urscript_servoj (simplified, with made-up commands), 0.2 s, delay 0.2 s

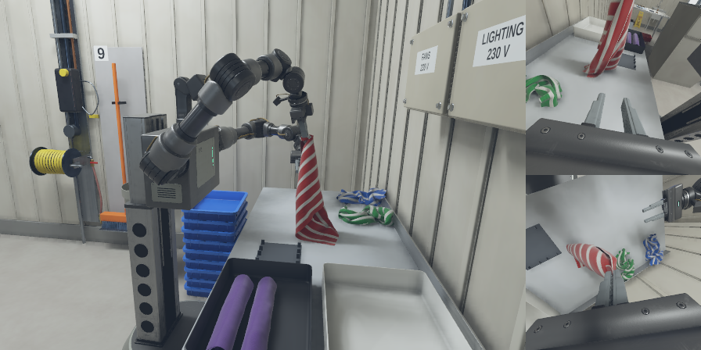R joints 138 11 -99 85 -65 39 7, 518 4 396, 20 37 -91, 10 91 40, 2. L joints 103 69 -103 107 -34 45 66, 498 273 191, 6 -88 -47, -100 -6 0, 30. Torso joints 623. Base. Camera 580 -1249 558, -17 95 -25, 98 17 1
right: servoj([2.4077, 0.1963, -1.7340, 1.4825, -1.1397, 0.6894, 0.1218])
right: rq_move(250)
left: servoj([1.8023, 1.2123, -1.7977, 1.8602, -0.5962, 0.7844, 1.1455])
left: rq_move(185)
set_torso([0.623])
set_base([0.000, 0.000, 0.0000])

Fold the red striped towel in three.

right: servoj([2.4086, 0.2019, -1.7245, 1.4999, -1.1404, 0.6837, 0.1354])
right: rq_move(246)
left: servoj([1.8115, 1.2049, -1.8003, 1.8620, -0.6136, 0.7752, 1.1458])
left: rq_move(172)
